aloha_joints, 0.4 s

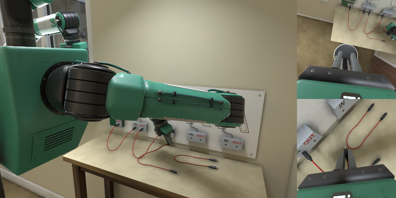R joints 76 40 -98 108 -131 83 -76, 599 -200 92, 37 -20 -91, -49 -87 0, 11. L joints 129 40 -84 135 -58 94 -75, 337 132 464, 20 4 -98, 15 -99 -1, 26. Torso joints 739. Camera -210 -586 532, 82 52 -23, 54 -84 0
[2.252, 0.703, -1.462, 2.348, -1.015, 1.643, -1.317, 0.23, 1.321, 0.695, -1.702, 1.881, -2.283, 1.445, -1.327, 0.10, 0.739]

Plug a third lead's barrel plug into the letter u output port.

[2.252, 0.703, -1.462, 2.348, -1.015, 1.643, -1.317, 0.23, 1.351, 0.699, -1.724, 1.893, -2.279, 1.319, -1.583, 0.00, 0.739]
